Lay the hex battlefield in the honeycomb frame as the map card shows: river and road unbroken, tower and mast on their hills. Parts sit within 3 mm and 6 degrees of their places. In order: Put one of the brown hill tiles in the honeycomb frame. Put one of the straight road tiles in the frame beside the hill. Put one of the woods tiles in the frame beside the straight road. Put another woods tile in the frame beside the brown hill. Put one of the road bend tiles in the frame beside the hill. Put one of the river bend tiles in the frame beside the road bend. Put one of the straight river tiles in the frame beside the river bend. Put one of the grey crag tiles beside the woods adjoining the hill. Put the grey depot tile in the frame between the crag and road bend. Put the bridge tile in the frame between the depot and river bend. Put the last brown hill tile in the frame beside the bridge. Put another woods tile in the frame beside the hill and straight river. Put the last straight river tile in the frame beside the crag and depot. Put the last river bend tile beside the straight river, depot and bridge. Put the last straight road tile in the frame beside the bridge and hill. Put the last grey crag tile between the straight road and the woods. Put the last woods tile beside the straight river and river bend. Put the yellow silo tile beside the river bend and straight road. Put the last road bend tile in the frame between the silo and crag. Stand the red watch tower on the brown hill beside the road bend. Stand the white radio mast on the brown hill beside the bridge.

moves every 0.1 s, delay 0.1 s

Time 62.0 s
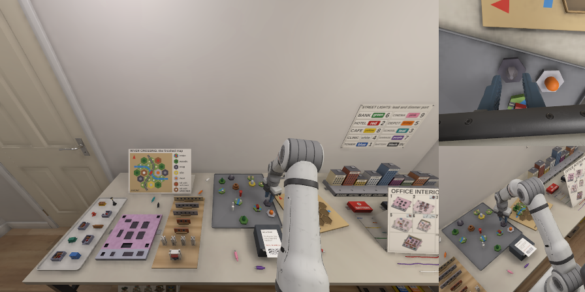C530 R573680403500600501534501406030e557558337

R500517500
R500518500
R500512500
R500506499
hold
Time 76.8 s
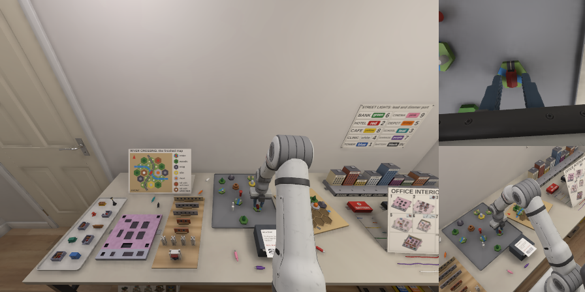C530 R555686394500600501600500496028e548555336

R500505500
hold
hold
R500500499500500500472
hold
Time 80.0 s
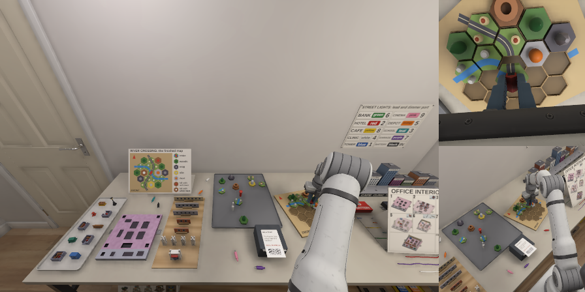C530 R630675394500600501595500470014e586566329

R500520499
R500522500500501500500
R500516500
R499511500
R499508500
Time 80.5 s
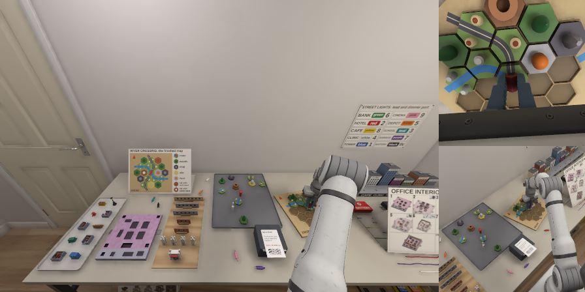C530 R630684394500600501595500468014e587570332

R500505500
R500503500500500500510
R500502500500500500507
hold
hold
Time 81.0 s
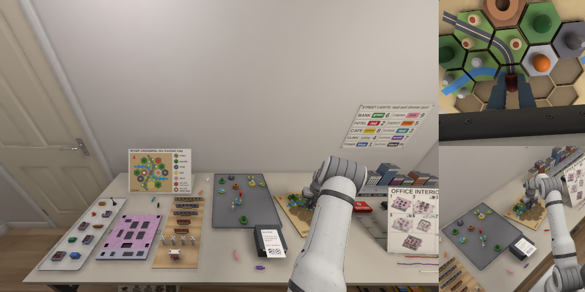C530 R630685394500600501595500468021e588571332

hold
hold
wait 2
R499485500
R495471502500500500522
R479469509
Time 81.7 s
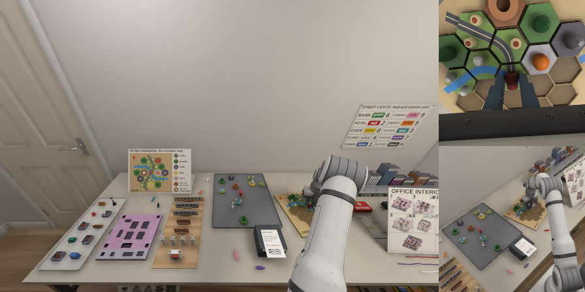C530 R630679394500600501595500468021e586568331

R462478516
R451488521
R449495521
R449499521
R449499522
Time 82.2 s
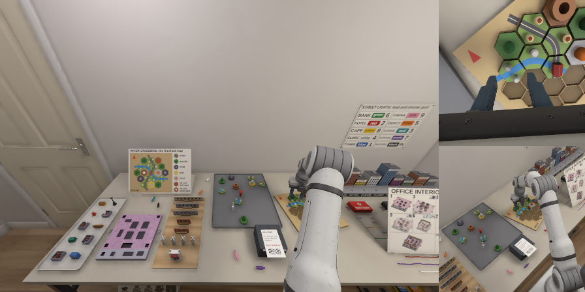C530 R606673404500600501595500468043e573562334

R448499522
R448499522
R449500522
R449500522
R448500521
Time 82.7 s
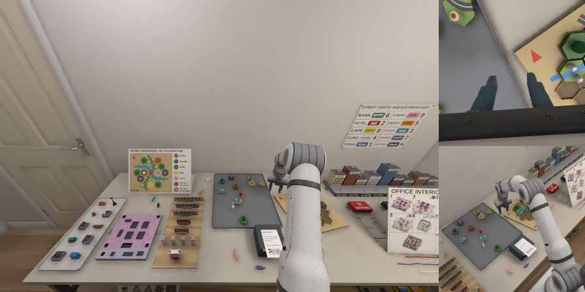C530 R579673415500600501595500468043e559563340

R448500521500501500500
R449500522
R449501522
R449502522
R449504521
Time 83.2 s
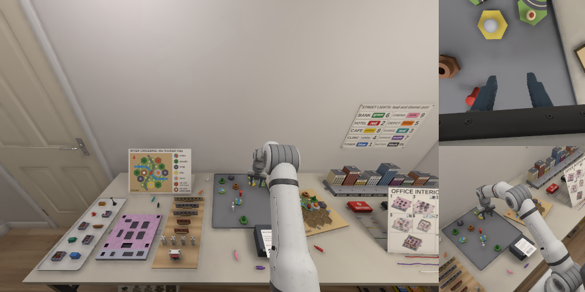C530 R551674427500600501595500468043e545568346

R449508521
R451512520
R459517517
R469518513
R483513507
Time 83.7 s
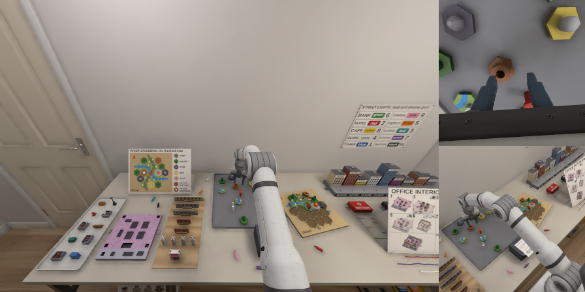C530 R528680436500600501595500468043e533580353

hold
hold
R500499500
R500501500
R500506500
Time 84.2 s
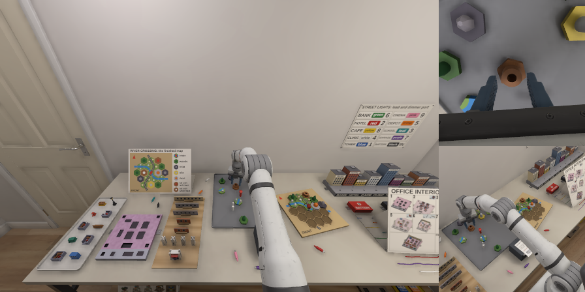C530 R527682437500600501595500468043e532582354

R500510499
R500511500500501501500
R500508500
R500505500
R500502500
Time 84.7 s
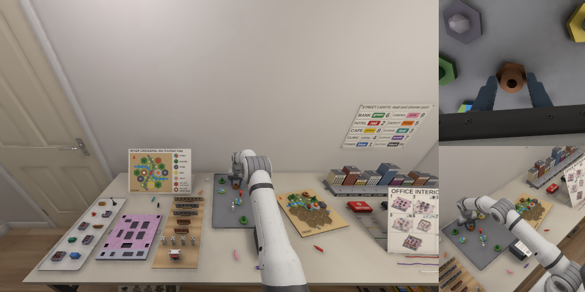C530 R527686437499600501594501467043e532584355

hold
R500500500500500500460
R500500499500500500460
R500500499500500500460
R500499500500499500466
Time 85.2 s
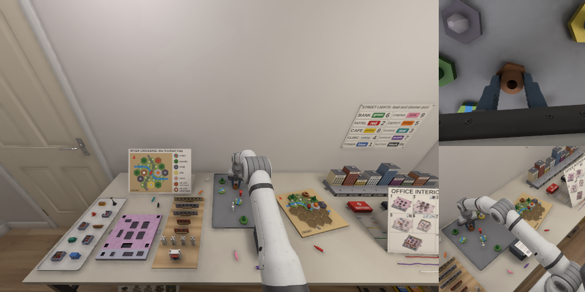C530 R527687437499600501594501467031e532584355

hold
hold
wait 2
R504486498
R510472495
R524467488500498500500
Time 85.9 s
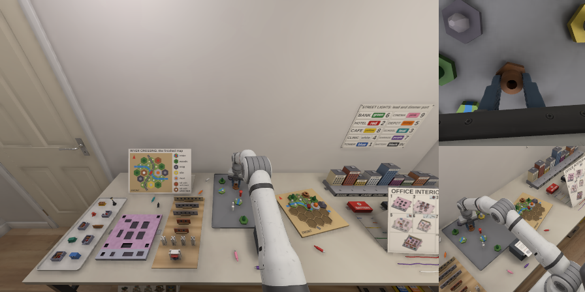C530 R528683436499600501595501468030e533580353

R537474481500496500500
R546485477500495500500
R549492475500495500500
R549497474499494499500
R550499475499494499500
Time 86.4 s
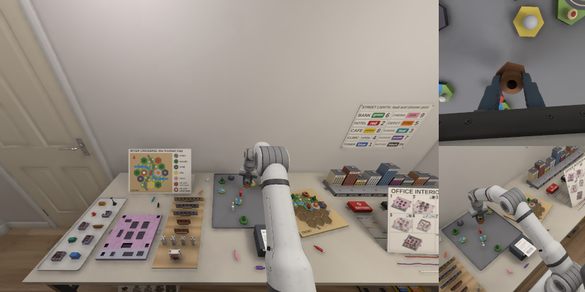C530 R549674426499600501597501475030e545566345

R550500475500494500500
R550500474500494500500
R549499474500493499500
R549500475500493499500
R549500475500493500500
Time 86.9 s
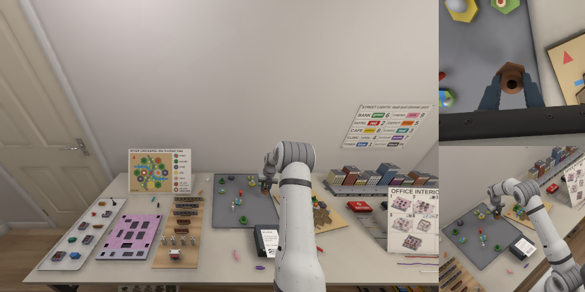C530 R575674413500600501599500487030e559560338

R550500475500494500500
R550500475500494500500
R549500475499494499500
R549501474499495499500
R548502475500496500500
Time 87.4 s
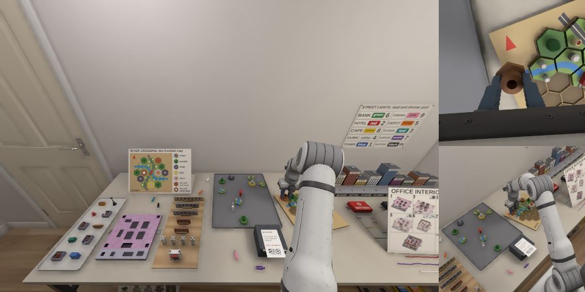C530 R601674400500600501600500498030e572559332

R543503478500497500500
R535503483
R520502490500499499500
hold
hold
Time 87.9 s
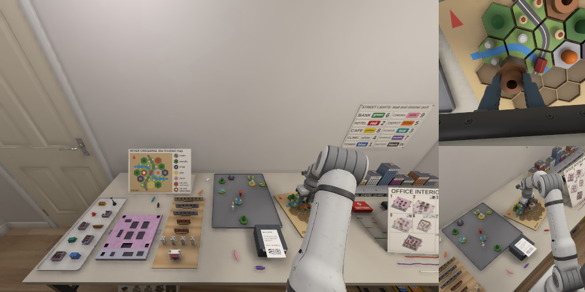C530 R619676391500600501600500502030e580560328

hold
R500500500
hold
R500505500
R500514500
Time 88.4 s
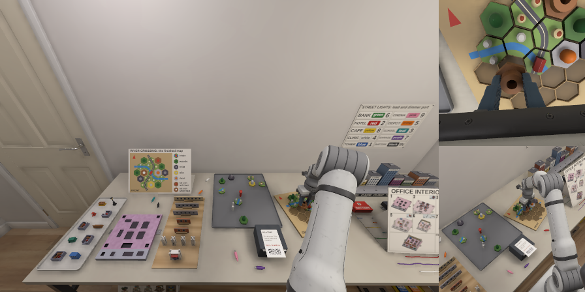C530 R619676391500600501600500502030e580560329

R500519500
R500518500
R500512500
R500509499
R500506499
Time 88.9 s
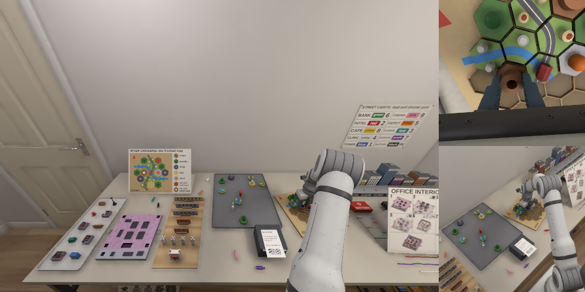C530 R619684391500600501600500502030e582564331

R500503500
R500501500500500500510
R500501500500500500509
hold
hold
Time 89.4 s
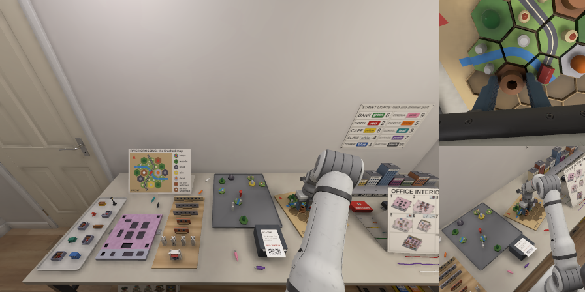C530 R619685391500600501600500502039e582565331

hold
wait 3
R499485500
R494472499500500500493
R477471496
R460481493500499500500
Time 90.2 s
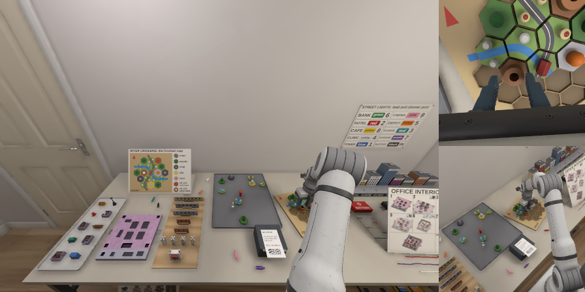C530 R615677390500600501600500502036e578559329

R450490491
R447494490500498500500
R446498490
R446499490500498501500
R446500490499498501500
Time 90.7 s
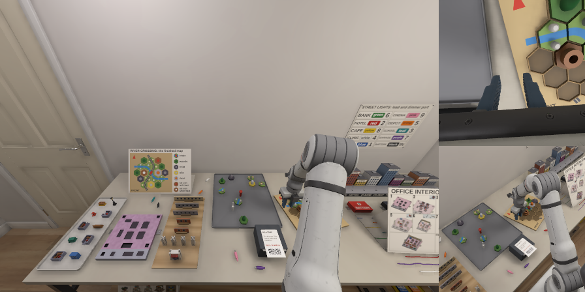C530 R587674385500600502600499505032e563548325

R447500490
R446500491500498500500
R446500490
R446500490500498501500
R447501490500498501500
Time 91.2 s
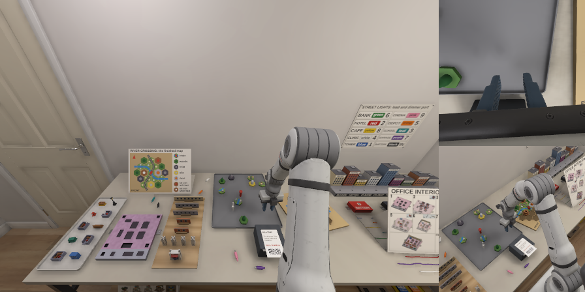C530 R559674380500600501600500508032e549542323

R447502490
R448503490500499500500
R454505492
R463506494500499501500
R479505496
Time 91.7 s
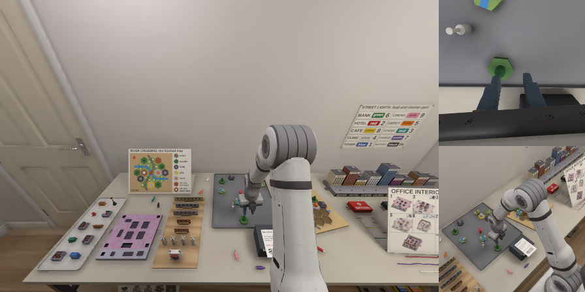C530 R534676375500600501599500510032e536541322

hold
hold
hold
hold
hold
R500510500
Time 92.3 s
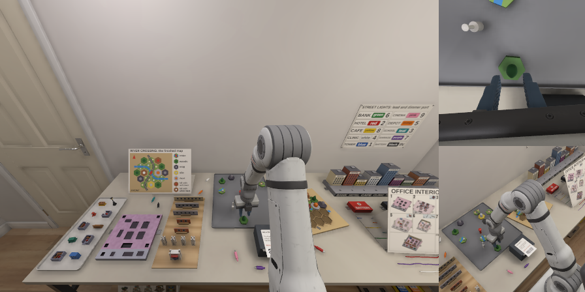C530 R532677375500600501599500510032e535541322

R499519500
R499521500
R500516500500501500500
R501511499
R500508500
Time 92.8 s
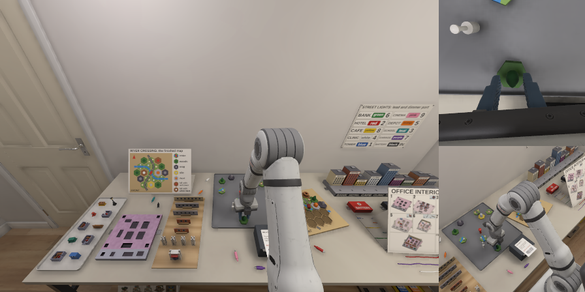C530 R532685375500600501600500510032e535546328

R500505500
hold
hold
R500500499500500500468
hold
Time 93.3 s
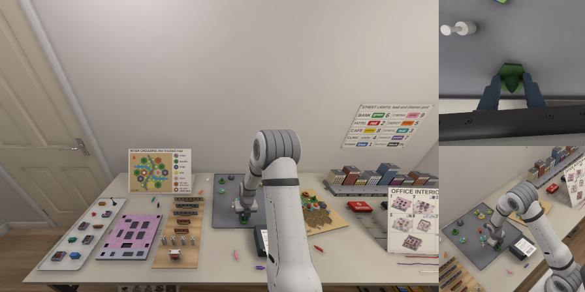C530 R532687375500600501600500509032e535547329

hold
hold
hold
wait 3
R504486501
R510474502
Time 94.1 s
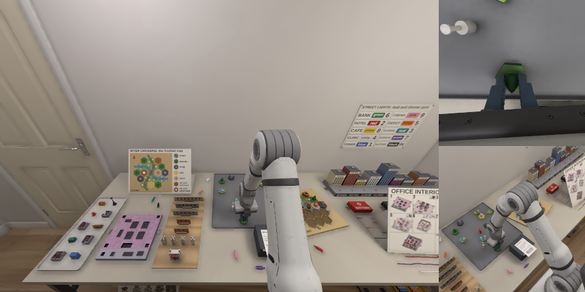C530 R532687374500600501600500509018e535546328

R525471504500502500500
R539477507500504500500
R549485509499505500500
R552492509500505500500
R553497509500505499500
